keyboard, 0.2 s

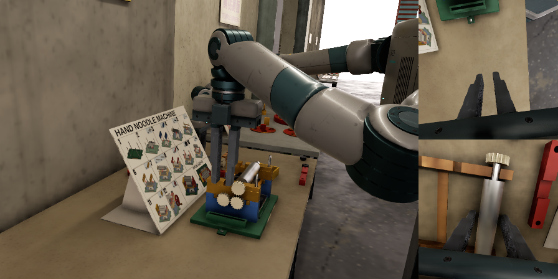R -21 455 1345, 0 100 0, -36 0 -93, 51. L 41 264 655, 0 100 0, 93 0 -37, 19. Base. Camera 483, 1 27 96, 100 -5 0

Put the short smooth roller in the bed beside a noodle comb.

R> r1 e1 x40
